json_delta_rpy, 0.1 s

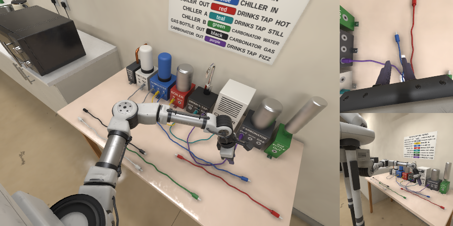R 760 -228 132, 10 -42 -90, -97 -23 -1, 28. Base. Camera 316 -164 829, 55 35 -76, 57 -82 3

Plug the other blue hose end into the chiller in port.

{"base": {"forward": 1.3, "left": -12.9, "turn_left": 0.0}}
